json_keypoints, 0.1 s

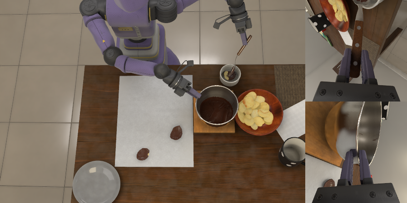R 445 296 121, 42 80 -43, 20 38 90, 10. L 222 493 172, 67 26 -69, -74 16 -66, 17. Camera 1113 272 1762, -36 -9 -93, -4 100 -8
{"right": {"points": [394.9, 199.6, 172.9, 442.2, 289.7, 107.6, 448.3, 301.3, 135.0]}, "left": {"points": [141.2, 461.1, 254.5, 208.5, 495.6, 159.5, 235.7, 489.7, 183.8]}}

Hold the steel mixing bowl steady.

{"right": {"points": [395.1, 200.6, 170.2, 442.3, 290.6, 104.7, 448.3, 301.8, 131.0]}, "left": {"points": [146.0, 454.8, 255.9, 220.2, 491.0, 168.2, 235.0, 485.8, 180.9]}}
